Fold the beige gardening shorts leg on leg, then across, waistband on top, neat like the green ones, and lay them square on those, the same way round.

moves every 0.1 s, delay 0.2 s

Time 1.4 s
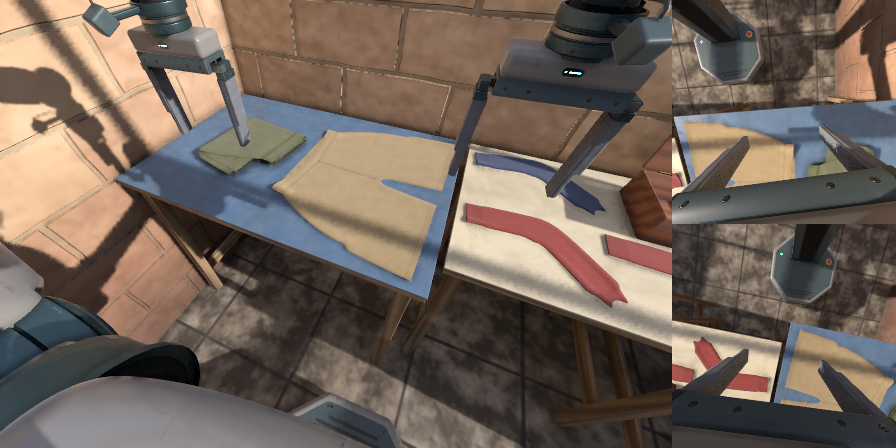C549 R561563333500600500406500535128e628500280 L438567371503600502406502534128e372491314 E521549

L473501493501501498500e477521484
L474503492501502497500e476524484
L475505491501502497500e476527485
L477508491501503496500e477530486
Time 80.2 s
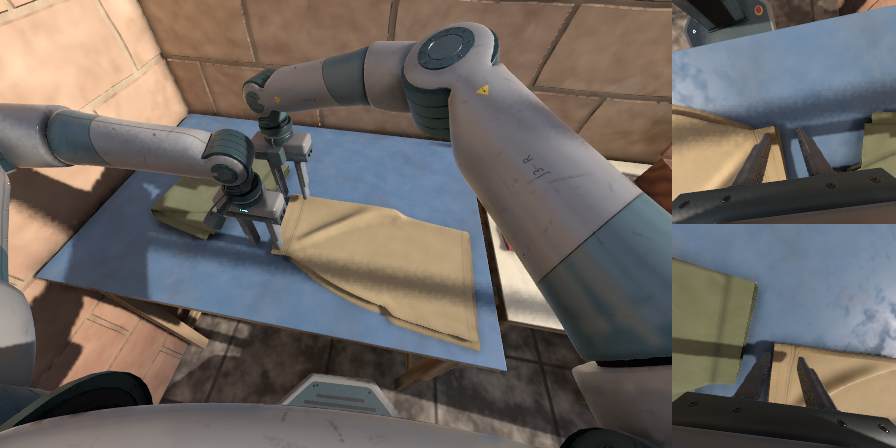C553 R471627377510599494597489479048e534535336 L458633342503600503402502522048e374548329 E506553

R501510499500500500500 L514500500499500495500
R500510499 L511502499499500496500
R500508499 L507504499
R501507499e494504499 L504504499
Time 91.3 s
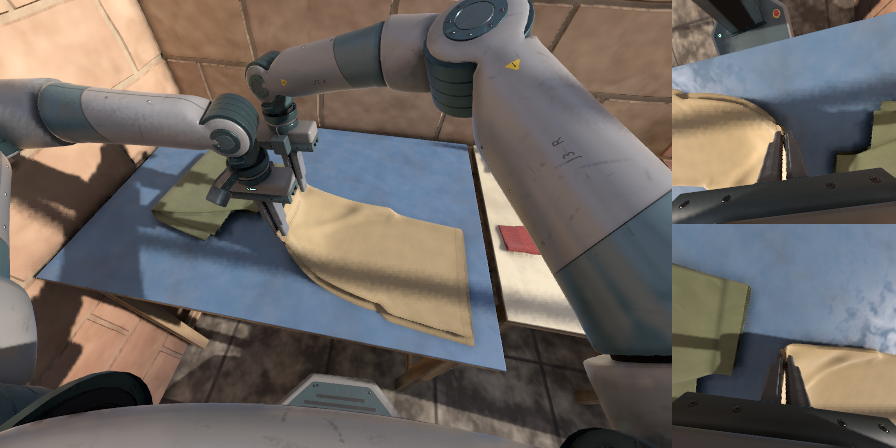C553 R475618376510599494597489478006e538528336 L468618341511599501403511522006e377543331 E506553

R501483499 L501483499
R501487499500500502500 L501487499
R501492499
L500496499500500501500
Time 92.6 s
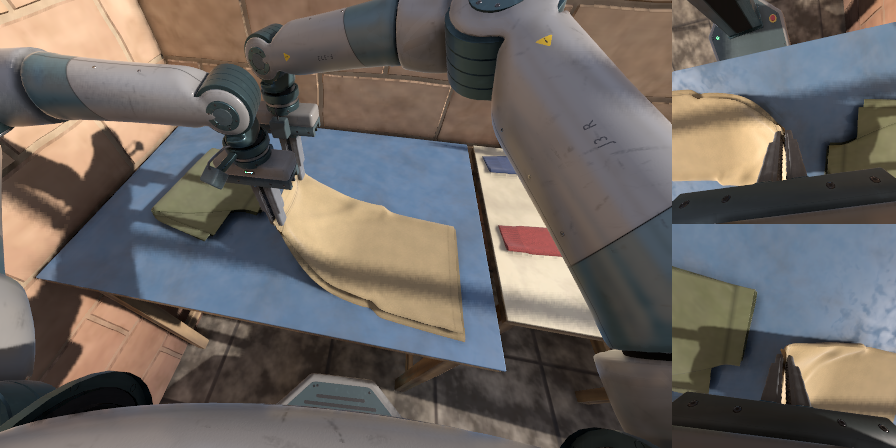C553 R475609376506600495597493478006e542522336 L467609341507600501403507522006e379536332 E506553

R497477500501500501500 L497477500501500502500
R497475500501500502500 L497476500
R497475500 L497475500500500502500
R497474500500500502500 L497474500500500502500
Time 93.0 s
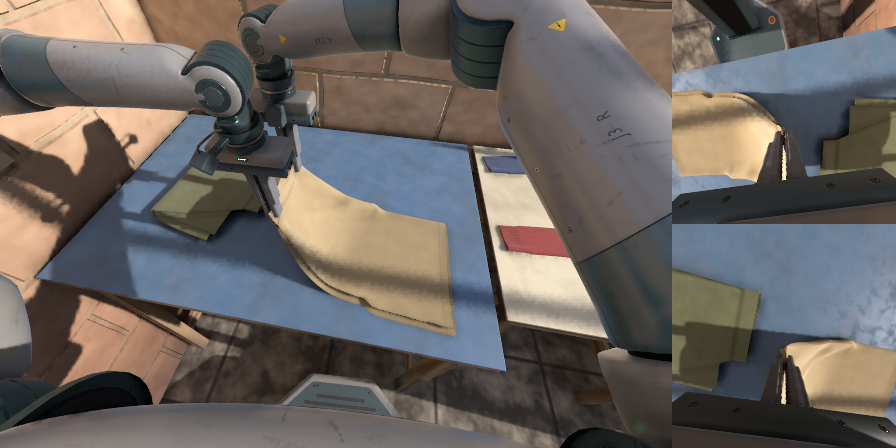C553 R473602376505600496597495478006e542518335 L466602342506600502403505522006e378532331 E506553

R497475499 L497475500
R497475500500499502500 L496475500500500502500
R497475500 L496475500e501484496
R497475500501500502500 L496475499501500502500
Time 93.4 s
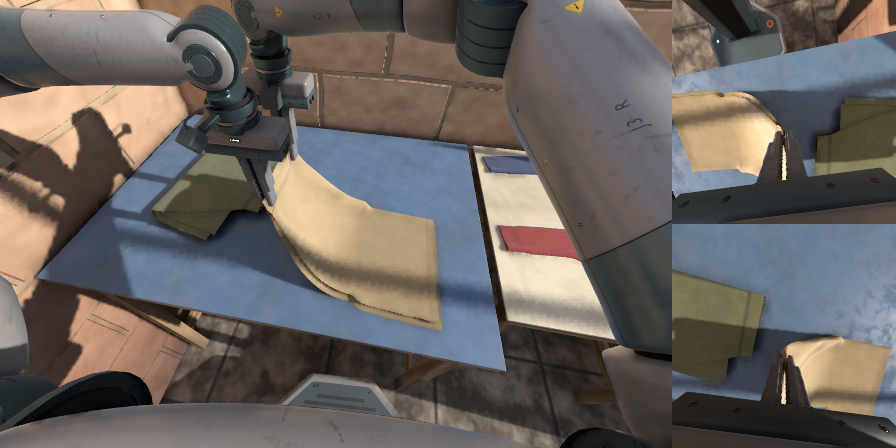C553 R472593376503600496597497478006e542514334 L465594342504600502402504522006e378527330 E506553

R497475499 L497475499501500502500
R497476499501500502500 L497476499
R497478500 L497478500500500502500
R498483500 L498483500
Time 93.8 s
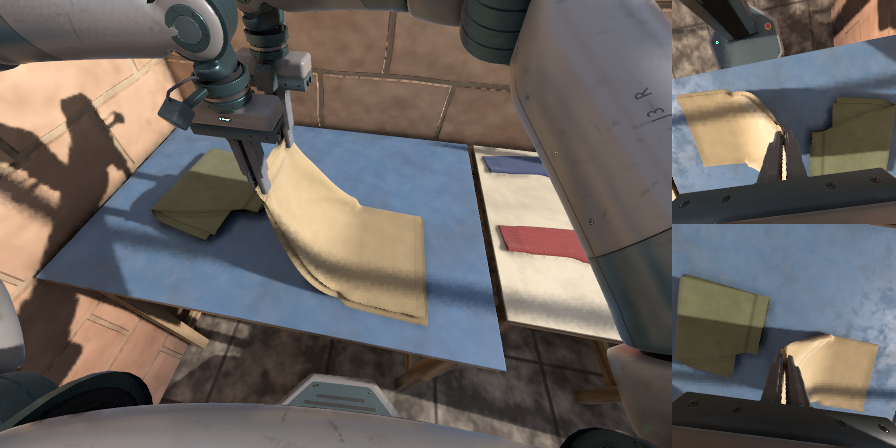C553 R471585377501600497598499478006e542510332 L463585343502600503402502522006e378521329 E506553

R499487499500500501500 L499487499
R499492499 L500492499
R500495499
hold
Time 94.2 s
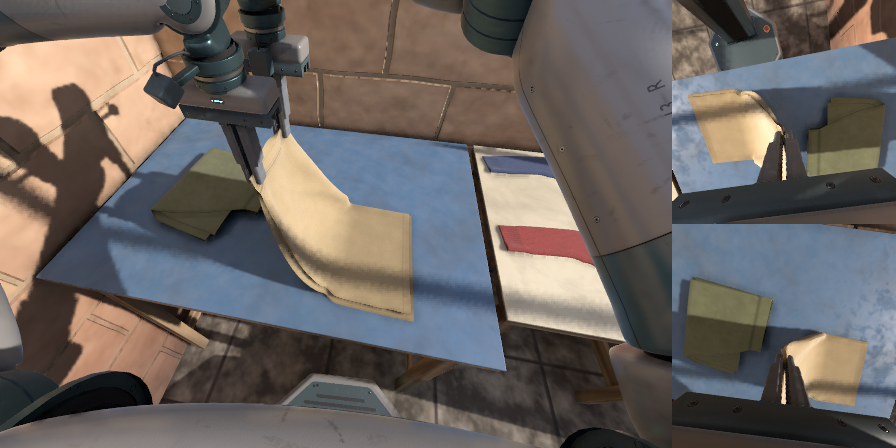C553 R470580377499600497598500478006e541508331 L462580343501600503402501522006e378518328 E506553

hold
hold
hold
L501498498
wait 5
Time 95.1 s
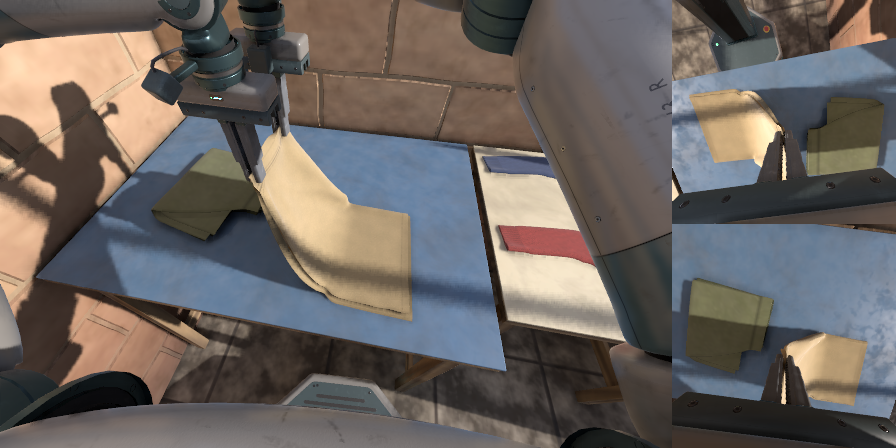C553 R469579377499600497598500478006e541508331 L462579343501600503402500522006e378518328 E506553

R504498498 L504498498
R506498498 L507498498501500501500
R510497498 L511497497
R513496497501499501500 L514496497
R516495497 L517495497500499501500
R518495496500498501500 L520495496500498502500
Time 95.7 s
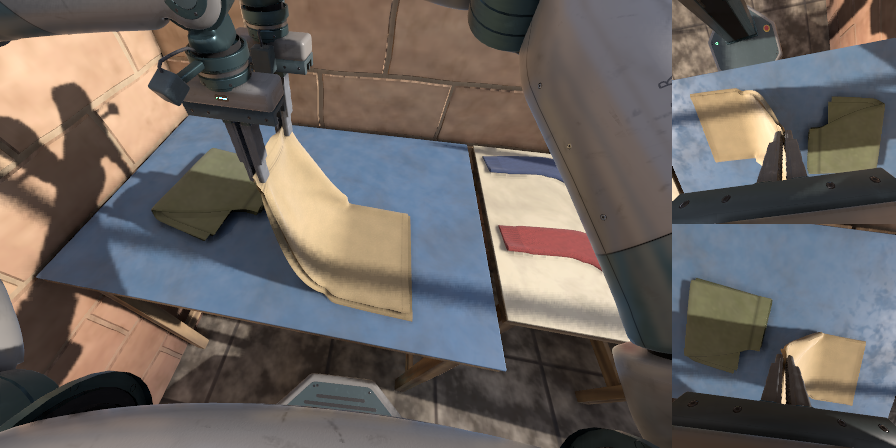C553 R471579377499600497598500478006e543507331 L465579342500600504402500522006e380517329 E506553

R521495496500498501500 L523495496500498502500
R524496496500498502500 L526495495500498502500
R527496496501498502500 L528496495501498502500
R529497495501498503500 L531497495501498502500
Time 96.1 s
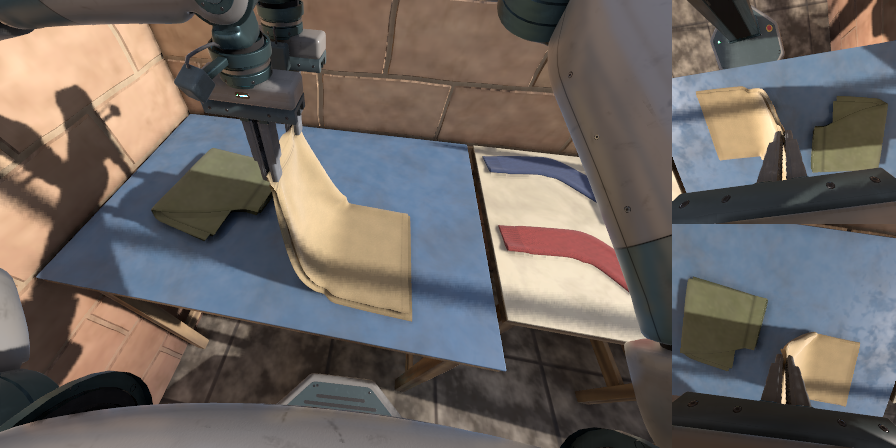C553 R477578376498600497598501480006e550505332 L471578342498600504402498520006e387514332 E506553

R529497495501497503500 L532498495501498502500e536488512
R530498495500497503500 L532498495500498503500e538489512
R530499495500498503500e533499497 L532498495501498503500
R530499495500498504500e534500497 L532499495501498503500
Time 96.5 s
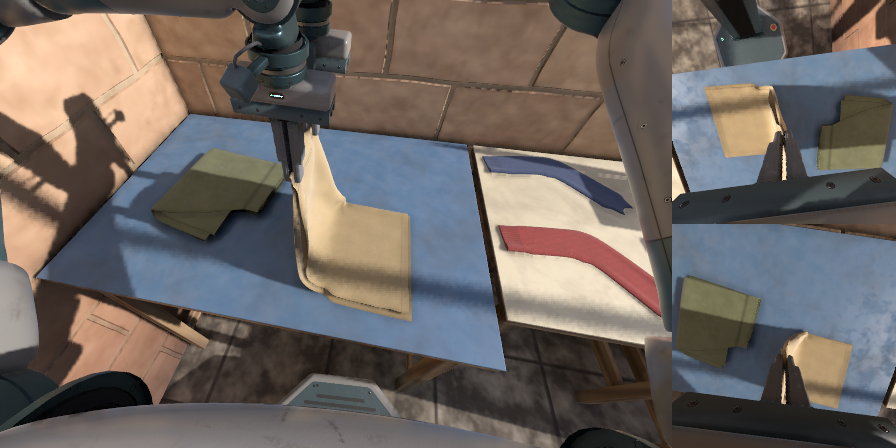C553 R487577375495600498598505483006e561504331 L481577340496600504402495517006e398511337 E506553

R530501495501499504500 L531502494501498504500
R529504495501499505500 L530504494501499505500
R529509495501500505500 L529509494501500505500
R528513495500500506500 L528513495501500505500
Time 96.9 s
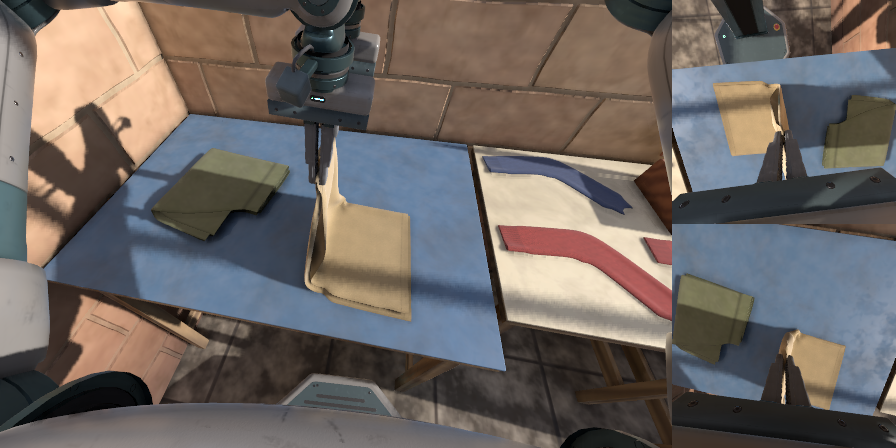C553 R497577374490600499598509485006e574503330 L492577339491599505402490515006e412507340 E506553

R527515495500500506500 L526516495501500505500
R525517495501500505500 L525517495501500505500
R524518495501500505500 L524518495501500505500
R523518495501500505500 L523519495501500505500
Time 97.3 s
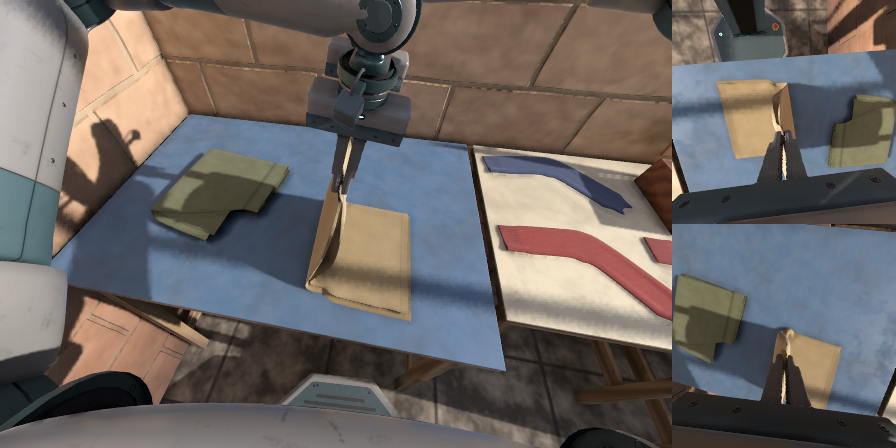C553 R506582372484599499598516485006e587506328 L501582338485599506402484515006e426507343 E506553

R522519496501500505500 L522520496501500504500
R522521496500500504500 L521521496501500504500
R521522496500500504500 L521521496501500504500
R520522496501500504500 L521521496501500504500
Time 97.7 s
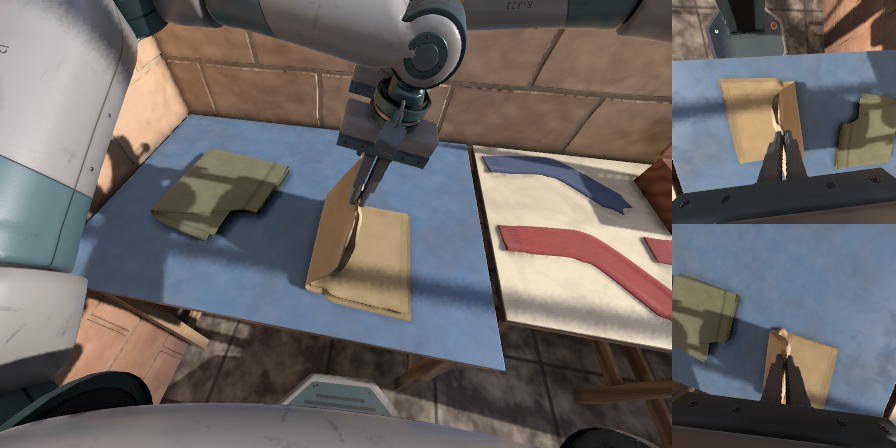C553 R514589371478598500597522486006e598511326 L509589337479597507404478515006e439509345 E506553

R521522495501500504500 L521521495501500504500
R521521495501500504500 L521521495501500504500
R521521495500500504500 L521521495501500504500
R521520496501500505500 L520521496501500504500
